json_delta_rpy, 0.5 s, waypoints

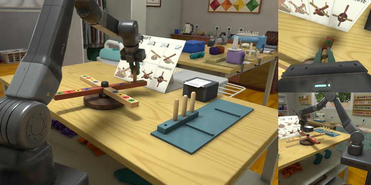R 731 -17 1104, 34 0 -94, 0 -100 0, 16. Base. Camera -309 -486 1399, 87 37 -33, 40 -92 2

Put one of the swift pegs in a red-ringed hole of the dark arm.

{"arm": {"position": {"x": 0.2, "y": 0.1, "z": 3.9}, "grip": 0.32}, "base": {"forward": -0.2, "left": -0.1, "turn_left": 0.0}}
